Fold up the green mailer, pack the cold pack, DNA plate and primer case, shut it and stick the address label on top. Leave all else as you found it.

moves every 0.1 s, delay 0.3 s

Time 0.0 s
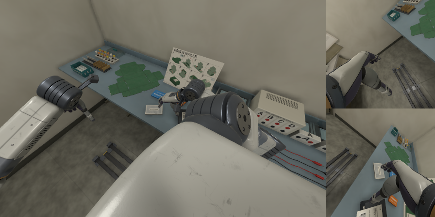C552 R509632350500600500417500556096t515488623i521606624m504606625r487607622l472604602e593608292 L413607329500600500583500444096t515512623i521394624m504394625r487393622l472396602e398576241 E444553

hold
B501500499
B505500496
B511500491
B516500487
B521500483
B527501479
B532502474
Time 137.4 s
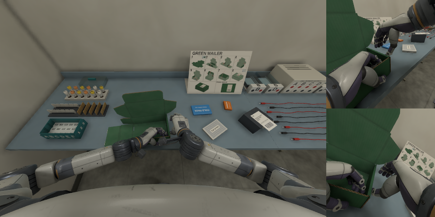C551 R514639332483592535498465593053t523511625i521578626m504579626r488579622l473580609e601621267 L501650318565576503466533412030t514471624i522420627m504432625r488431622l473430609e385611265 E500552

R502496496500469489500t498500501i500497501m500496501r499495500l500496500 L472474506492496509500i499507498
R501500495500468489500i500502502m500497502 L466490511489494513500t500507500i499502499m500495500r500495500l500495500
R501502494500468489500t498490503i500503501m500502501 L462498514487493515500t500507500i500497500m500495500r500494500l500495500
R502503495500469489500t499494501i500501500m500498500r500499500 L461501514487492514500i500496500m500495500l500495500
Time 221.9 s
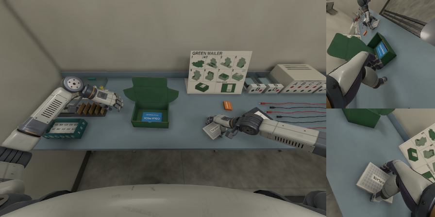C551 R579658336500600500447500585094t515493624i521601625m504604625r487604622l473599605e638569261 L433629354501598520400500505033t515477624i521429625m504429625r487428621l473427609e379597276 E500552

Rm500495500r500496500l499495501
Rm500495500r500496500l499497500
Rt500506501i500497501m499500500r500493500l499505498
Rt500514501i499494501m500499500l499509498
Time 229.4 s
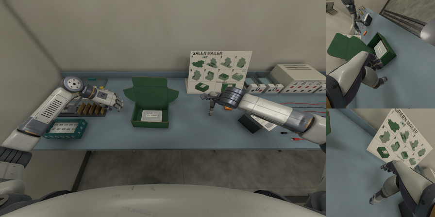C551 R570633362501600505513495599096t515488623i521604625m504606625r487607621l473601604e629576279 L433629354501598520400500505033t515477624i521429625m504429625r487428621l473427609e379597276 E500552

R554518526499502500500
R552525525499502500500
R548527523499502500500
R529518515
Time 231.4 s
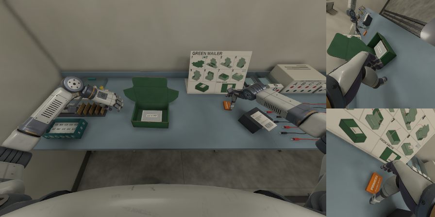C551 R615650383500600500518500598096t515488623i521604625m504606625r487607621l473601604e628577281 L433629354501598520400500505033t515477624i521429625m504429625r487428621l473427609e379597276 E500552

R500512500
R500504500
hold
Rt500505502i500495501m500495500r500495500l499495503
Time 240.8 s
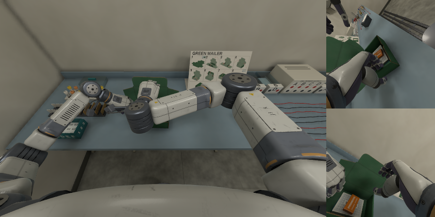C551 R484597349503584554507446584046t515516625i521577626m504576625r487577622l473579609e561566325 L450635352501598518400500505033t515477624i521429625m504429625r487428621l473427609e386603280 E500552

R501503530e504501499
Re502501500
hold
hold
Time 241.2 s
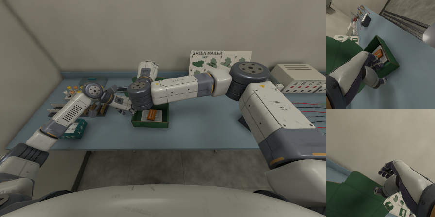C551 R483585369504575566504434575044t515517625i521576626m504576625r487577622l473579609e564559325 L451637352501598518400500505033t515477624i521429625m504429625r487428621l473427609e386603280 E500552

hold
hold
R500502500
hold
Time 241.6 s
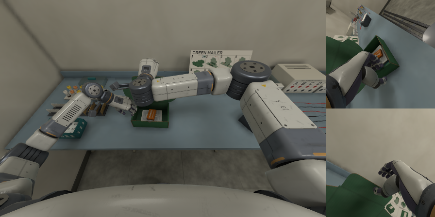C551 R484585374503574567504433574044t515517625i521576626m504576625r487577622l473579609e565558325 L451636352501598518400500505033t515477624i521429625m504429625r487428621l473427609e386603280 E500552

hold
hold
R500505500501500500500t500503500i500498500r500498500l500497500 L500502500
R500509500t500508498i500496499m500498499r500496500l500495500 L501505500
R500510500502500499500t500505499i500497500m500499500r500496500 L501506500
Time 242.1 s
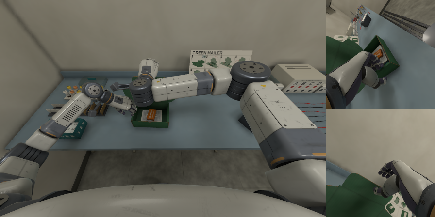C551 R484585374503574567504433574044t515517625i521576626m504576625r487577622l473579609e564559325 L451636352501598518400500505033t515477624i521429625m504429625r487428621l473427609e386603280 E500552

R500509500t500512498i500493499m500496500r500495500l500496500 L500506500
R500510500502500500500t500501500i500496500m500496500 L499506500
R500510500t500501501i500495500m500495500r500495500l500496500 L499509500i499500500
R500511501502500500500t500499501m500495500r500497500 L499511500
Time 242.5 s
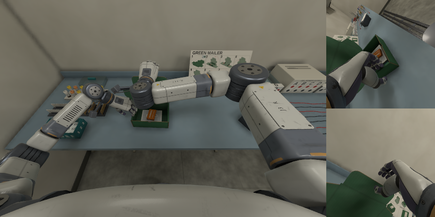C551 R484588374503573568504432573038t515522624i521573625m504575625r487574622l473576609e564561325 L451637352501598518400500505033t515477624i521429625m504429625r487428621l473427609e386603280 E500552

R500510501t500503500i500499500m500499500 L498513500499500501500
R499507502t501512497i500494499m500497499 Li500498501
R499503502500500500500t500503500i500498500m500499500
Rt500506498i500496499m500497499 Li501497502
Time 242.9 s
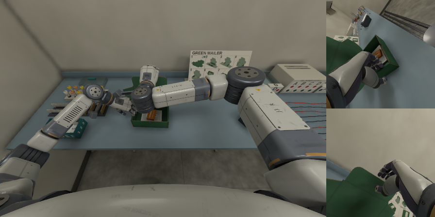C551 R484592374504571570504430571028t515525624i521568625m504570625r487568622l473571609e564563326 L451638352502598518400501505032t515477624i520431624m504429625r487428621l473427609e386604280 E500552

Rt499499502i500497501m500496501r500495500l500495500
Li501496502
Ri500497501m500497501r500495500l500495500 Li502496502
Rt500503500i500494500m500495500r500495500l500494500 Li502495502
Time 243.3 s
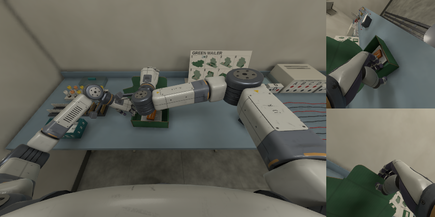C551 R484593374504570571504429570019t516532623i521564625m504567625r487568622l473570609e563564326 L451638352503598518400502505032t515477624i520431624m504429625r487428621l473427609e386604280 E500552

Rt500505500i500494500m500495500r500495500
Rt500505500i500493500m500494500r500495500l500494500 Li501495502
Rt500505500i500493500m500495500r500495500l500494500 Li501494502
Rt500500499i500498499m500494500r500495500l500494500
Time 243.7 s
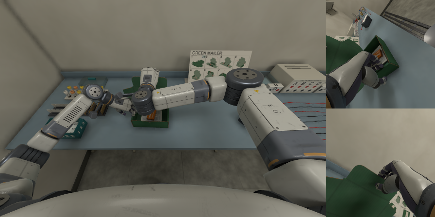C551 R484593374504571571504429570014t515532625i521560626m504563626r487562622l473564610e563564326 L451638352503598518400502505032t515477624i521431625m504429625r487428621l473427609e386604280 E500552

Rt500500499m500494499r500499500l500494500
Rt500504499i500496499m500499500r500499499l500499500 Li501494501
Rt501516496i500490498m500499499r501498499l500498499 Li501493501
hold
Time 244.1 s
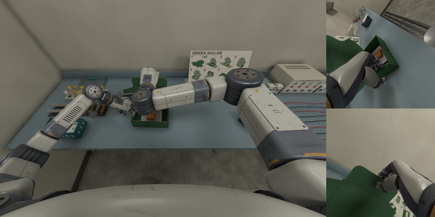C551 R484593374504571571504429570007t515534625i521556627m504556626r487557622l473557610e564564326 L451638353503598518400502505032t515477624i521431626m504429625r487428621l473427609e386604280 E500552

Rt501516495i499488496m500498498
Rt501516495
Rt502518494i498488496m500498499
Rt502519493r500498499l501499500 Li502493502
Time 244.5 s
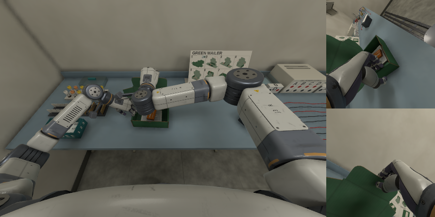C551 R484593374504571571503429571004t515535625i522556627m504554625r487556622l472555609e564564326 L451638352503598518400502505033t515477624i521430625m504429625r487428621l473427609e386604280 E500552

Rt502520493i499487495
hold
Rt503522492i499486495m500497499
hold
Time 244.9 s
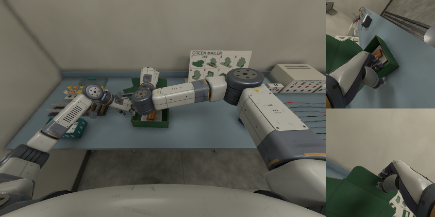C551 R484593374504571571504429571003t515536625i521555627m504553625r488555622l472555609e564564326 L451638353503598518400502505033t515477624i521430625m504429625r487428621l473427609e386604280 E500552

R499503503501500500500t503523491i498486494m500496498r500498499
R499506502506500500500t503524490i499484494 Li502492501
R499509500511500500500t503526490
R499512499514500500500e493507499
R499514500514500499500t503527488i497482492m501495497r501497499l500498499
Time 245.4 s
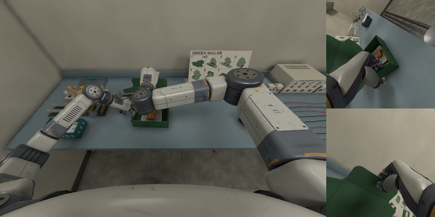C551 R484593374504571571503429571002t515536625i521554627m504553625r488555621l473555609e564564326 L451638353503598518400502505033t515477624i521430625m504429625r487428621l473427609e386604280 E500552

R499516501514500499500e493517497 Li501493502
R499517502514500499500t503528487i495482492e496526495
R498517501514499500500e497530493
R498518501514499500500t503529486m500495497r500497499e497530492
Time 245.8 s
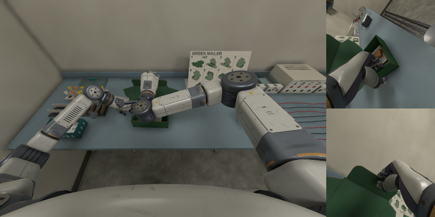C551 R484595373504557582503418557000t515538625i524553626m504553625r488555621l473555609e561567326 L451639353503598518400502505033t515477624i521429625m504429625r487428621l473427609e386604280 E500552

R498520501514499500500e497532490
R498522501514499499500e497531489
R498523501512499499500i494483492e497530488
R499523502511499500500e497529487
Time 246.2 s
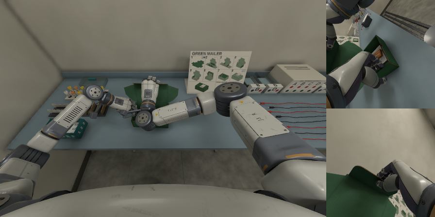C551 R484599373505542591502409542000t516539624i526551626m504553624r488554621l473553608e559578323 L451639353503598518400502505033t515477624i521429625m504429625r487428621l473427609e386604280 E500552

R499523503509499500500e498529486
R500524503508499500500e497527486
R500524503508500500500e495526485
R500522504508500499500e494524485
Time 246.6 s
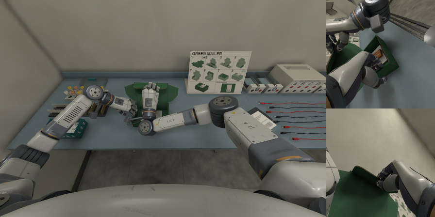C551 R484606372506524597501403524000t515540624i522552626m504553623r488553621l473553609e558590319 L451639353503598518400502505033t515477624i521429625m504429625r487428621l473427609e386604280 E500552

R500517503504500499500
Li502493501
R501508503
hold
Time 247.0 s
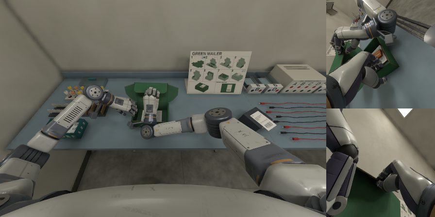C551 R483613372505509600501400508000t514539624i519553626m504554624r488553621l473553608e556600313 L451639353503598518400502505033t515477624i521429626m504429625r487428621l473427609e386604280 E500552

hold
R501499500490500500500t503514495i501490497m500496499r500499500e511503499
R501489497483500501500t499500500i500499500m500499500r500499500e520502499
R501481493480500501500t500498500i499503500m500502500r500502500l500502500e520499500
R500478491482500501500t500496500i499506501m500505500r500504500l500505500e515494503 L499511500
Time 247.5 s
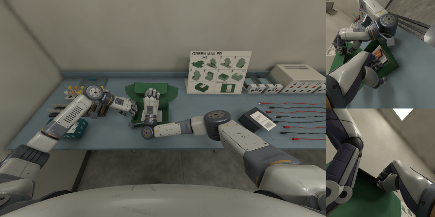C551 R483614372505506600500400506000t514540624i519554626m504555624r488553621l473553608e556601312 L451639353503598518400502505033t515477624i521429625m504429625r487428621l473427609e386604280 E500552

R500476487484500501500t500490500i499515500m500508500r500510501l499510500 L499500500
R499476482486500501500t500483500i500521499m500513501r500512500l499515501 L497488500498499502500
R498475472487500500500t500487500i502516497m500513501e502509493 L490476501496490497500i500499500
R503476465487499501500t500499500i502501498m500503501r500504500l500505500e502522484 L480469500492480493500i499505499
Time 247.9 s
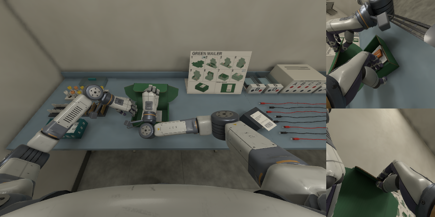C551 R483607369505529596501404529004t514537624i518555627m504557624r488555621l473555608e562601312 L451639352503598518400502505033t515477624i521429625m504429625r487428621l473427609e386604280 E500552

R525481474482496507500t500499500i502499499m500503500r500506500l500505500e526519482 L476470501490475491500i499506499
R550488490476493513500i501498500m500501500e554507483 L479473504489474490500
R563493502473492516500l500504500e570496482 L485476509489474489500i499502500
R564496506472491517500e573489478 L489479512489474489500
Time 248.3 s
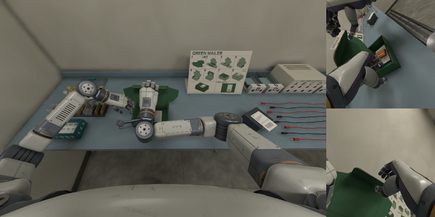C551 R483598357504548588502412548033t514523624i520573625m504570625r488566621l472569609e564604309 L447631351505599512401506491035t515477624i522425626m504429625r487428621l473427609e383601277 E500552

R555501512473491517500e569482476 L491480513489474490500
R549506518472491517500 L491481514489474490500
R545511525471491516500 L492481516489474490500
R542514531471491517500 L493482517489474489500
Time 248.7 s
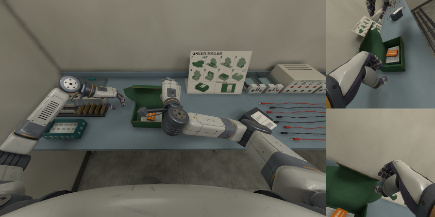C551 R502595354486572568511433573032t514523624i521571625m504570625r488571621l472573609e589604301 L441621354516599501411515458033t515477624i521429626m504429625r487428621l473427609e378598273 E500552

R526518539473491517500 L494483517489474489500
R508519542476492515500t501500500 L494483516489474490500
R498514529485495509500 L495485517489474490500
R497506512 L500487521489474489500
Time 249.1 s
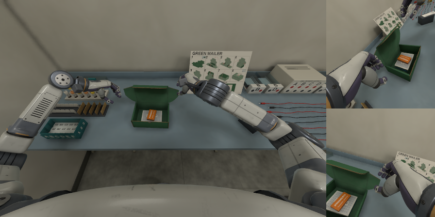C551 R524599362456586527511475596033t514523624i521571625m504571625r488571621l472573609e612594291 L438612360534594494439517423033t515477624i521429626m504429625r487428621l473427609e378596274 E500552

L512492528489475489500
L522496533491478491500
L518500524494486495500
L508501511
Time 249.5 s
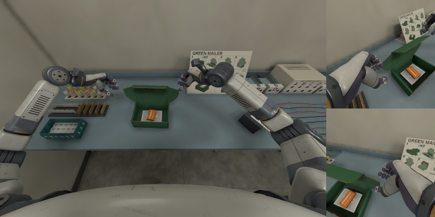C551 R525604373443582504505498600033t515523624i521571625m504571625r488571621l472573609e612592293 L437605368549587495474509404033t515477624i521429626m504429625r487428621l473427609e378595275 E500552

hold
L499500498
hold
hold
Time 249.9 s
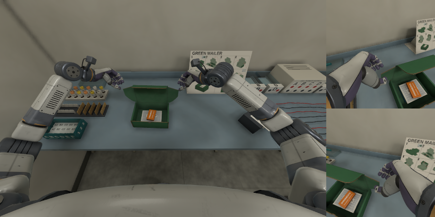C551 R525605373443582505506498600033t515523624i521571625m504571625r488571621l472573609e611592293 L443604377557582498495501400033t515477624i521429626m504429625r487428621l473427609e383597283 E500552

hold
hold
R500500500
hold
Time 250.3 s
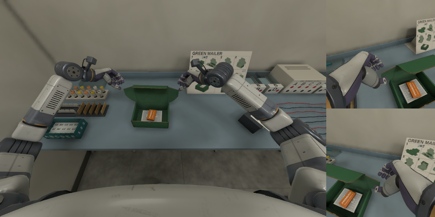C551 R525604373443582505506498600033t515523624i521571625m504571625r488571621l472573609e611592294 L443604377557582498495501400033t515477624i521429626m504429625r487428621l473427609e384597283 E500552

L501500500
hold
hold
R493511503499500500500 L508512502500499500500
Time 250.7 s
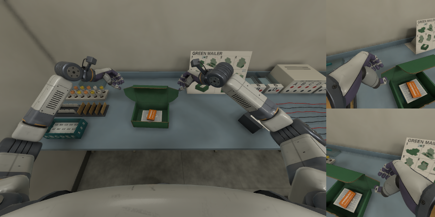C551 R525604373443582505506498600033t515523624i521571625m504571625r488571621l472573609e611592294 L444604377557582498495501400033t515477624i521429626m504429625r487428621l473427609e384597283 E500552

R485522506 L515523504499498500500
R480529508e485511506 L520530506499497500500
R482527508499500500500 L518527507
R489518505 L512517504500499500500
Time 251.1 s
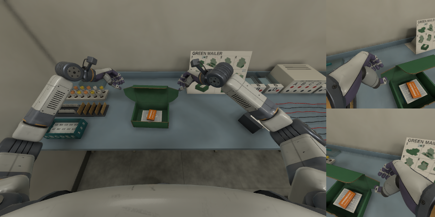C551 R525605373443582505506498600033t515523624i521571625m504571625r488571621l472573609e610593294 L444604377557582498495501400033t515477624i521429626m504429625r487428621l473427609e384598283 E500552

hold
hold
Rt500505500i500496500m500496500r500496500l500495500 Lt500496500i500506500m500504500r500504500l500504500
hold
